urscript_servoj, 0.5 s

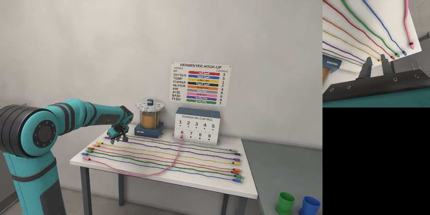R joints -3 -10 120 31 53 -79, 603 118 103, 31 43 -85, -90 42 -12, 26. Camera -336 -468 652, 91 30 -30, 33 -94 4
servoj([-0.0493, -0.1786, 2.0866, 0.5351, 0.9328, -1.3823])
rq_move(194)

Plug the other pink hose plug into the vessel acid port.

servoj([-0.0898, -0.1841, 2.1679, 0.8767, 1.1557, -1.7593])
